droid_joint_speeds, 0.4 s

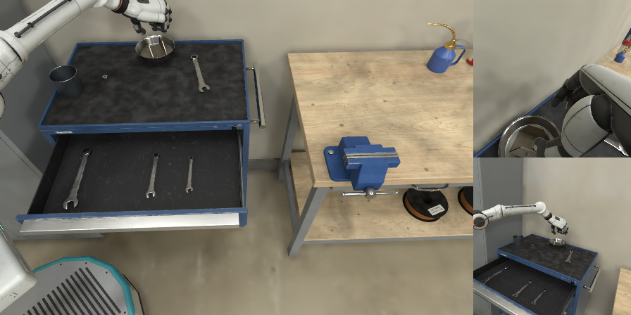R joints -16 54 33 -29 53 37, 943 256 241, 26 33 -91, 92 -38 12, 46, tips 24 21 176, 22 112 177, 9 63 100, -14 58 89, -31 56 80. Torso joints 478. Camera 401 -651 839, 43 40 -81, 68 -73 0

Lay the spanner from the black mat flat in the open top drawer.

[0.21, -0.11, 0.09, -0.07, 0.16, -0.12, 0.67, -0.003, 0.002, -0.002, 0.000, 0.000, 0.000, 0.000, 0.000, 0.005, 0.000, 0.000, 0.006, 0.000, -0.001, 0.006, 0.000]
